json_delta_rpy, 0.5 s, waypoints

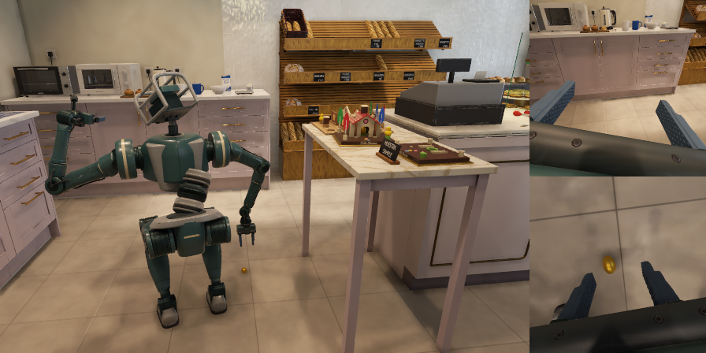R 179 -384 158, -13 2 -99, -15 -99 0, 62. L 363 352 956, 91 -39 -12, -41 -88 -24, 110. Base. Camera -1523 161 1226, 88 -34 -34, -37 -93 -1

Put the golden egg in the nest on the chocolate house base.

{"right": {"position": {"x": -54.6, "y": 40.3, "z": -105.4}, "rotation": {"roll": -0.9, "pitch": -5.0, "yaw": -0.4}}, "left": {"position": {"x": 0.0, "y": 0.0, "z": -0.1}}, "base": {"forward": -0.2, "left": -0.1, "turn_left": 0.0}}
